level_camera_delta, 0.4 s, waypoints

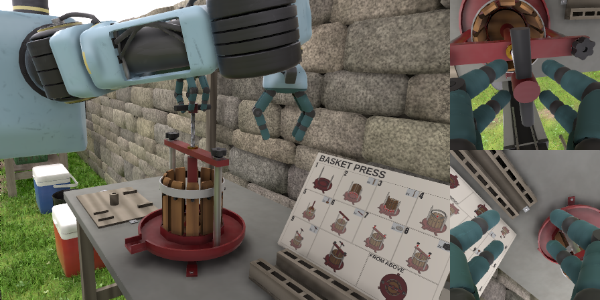R 116 113 669, 0 100 0, -100 0 4, 48, tips 18 -32 131, 19 32 131, -19 32 131, -19 -32 131. L -84 92 920, 10 98 -15, 54 -18 -82, 32, tips 19 24 131, 19 -25 131, -19 -23 131, -19 24 131. Base. Camera 493, 1 22 98, 100 -3 0

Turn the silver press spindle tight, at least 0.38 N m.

R500500500500500500499t500500500i500500499m500500500r500500500 L499493501500500500503t500502500i500499500m500498500r500502500 B500500500
